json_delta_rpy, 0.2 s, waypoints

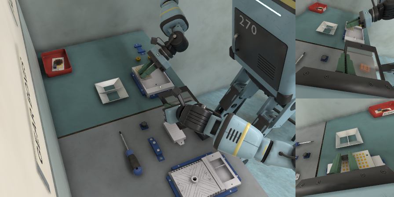R 425 -250 80, 82 0 -58, 0 -100 -1, 21. L 427 -3 118, -1 -83 -56, -100 2 -1, 3. Base. Camera 801 574 873, -31 -62 -72, -91 42 2

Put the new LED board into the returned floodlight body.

{"right": {"position": {"x": -45.7, "y": 4.0, "z": -26.4}, "rotation": {"roll": 0.2, "pitch": 0.4, "yaw": -0.7}, "grip": 0.00}, "left": {"position": {"x": 0.1, "y": 0.0, "z": 0.6}, "rotation": {"roll": 0.6, "pitch": 0.5, "yaw": 0.1}, "grip": 0.00}, "base": {"forward": 0.1, "left": 0.6, "turn_left": 0.0}}
